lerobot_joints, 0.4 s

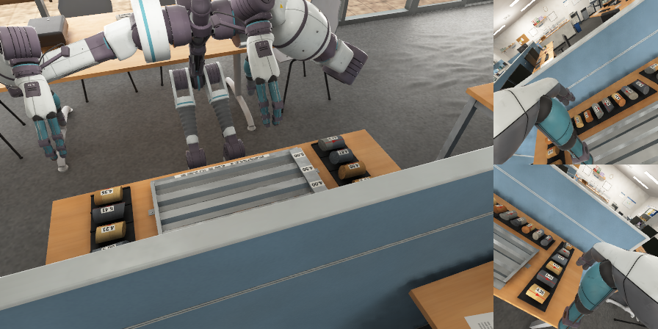R joints 32 76 34 123 78 -91 25, 563 -508 276, 0 0 -100, 100 0 0, 119, tips 21 -14 152, 30 130 154, 6 130 155. L joints 118 26 -51 109 56 -115 62, 721 24 364, 0 0 -100, -100 -1 0, 119, tips 22 14 152, 30 -130 154, 6 -130 154. Torso joints 339. Base. Camera 1406 -232 873, -67 21 -71, 31 95 -1
{"right_j1.pos": 32.1, "right_j2.pos": 76.2, "right_j3.pos": 33.9, "right_j4.pos": 122.9, "right_j5.pos": 78.1, "right_j6.pos": -91.4, "right_j7.pos": 24.5, "right_grip.pos": 100, "right_thumb_x.pos": 21.3, "right_thumb_y.pos": -13.6, "right_thumb_z.pos": 151.9, "right_index_x.pos": 30.0, "right_index_y.pos": 129.6, "right_index_z.pos": 153.6, "right_middle_x.pos": 5.7, "right_middle_y.pos": 130.2, "right_middle_z.pos": 154.5, "left_j1.pos": 118.1, "left_j2.pos": 25.5, "left_j3.pos": -51.0, "left_j4.pos": 108.7, "left_j5.pos": 56.4, "left_j6.pos": -115.1, "left_j7.pos": 62.5, "left_grip.pos": 100, "left_thumb_x.pos": 21.5, "left_thumb_y.pos": 13.6, "left_thumb_z.pos": 151.9, "left_index_x.pos": 29.9, "left_index_y.pos": -129.6, "left_index_z.pos": 153.6, "left_middle_x.pos": 5.8, "left_middle_y.pos": -130.2, "left_middle_z.pos": 154.5, "t1.pos": 339.2, "forward.pos": 0.0, "left.pos": 0.0, "turn_left.pos": 0.0}

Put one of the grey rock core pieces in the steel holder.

{"right_j1.pos": 37.7, "right_j2.pos": 76.1, "right_j3.pos": 25.7, "right_j4.pos": 121.3, "right_j5.pos": 76.1, "right_j6.pos": -88.7, "right_j7.pos": 25.1, "right_grip.pos": 100, "right_thumb_x.pos": 21.2, "right_thumb_y.pos": -13.5, "right_thumb_z.pos": 151.9, "right_index_x.pos": 30.0, "right_index_y.pos": 129.5, "right_index_z.pos": 153.6, "right_middle_x.pos": 5.7, "right_middle_y.pos": 130.2, "right_middle_z.pos": 154.5, "left_j1.pos": 118.0, "left_j2.pos": 25.5, "left_j3.pos": -51.1, "left_j4.pos": 108.7, "left_j5.pos": 56.4, "left_j6.pos": -115.1, "left_j7.pos": 62.5, "left_grip.pos": 100, "left_thumb_x.pos": 21.5, "left_thumb_y.pos": 13.6, "left_thumb_z.pos": 151.9, "left_index_x.pos": 29.9, "left_index_y.pos": -129.6, "left_index_z.pos": 153.6, "left_middle_x.pos": 5.8, "left_middle_y.pos": -130.2, "left_middle_z.pos": 154.5, "t1.pos": 339.7, "forward.pos": 0.1, "left.pos": 0.1, "turn_left.pos": 0.0}
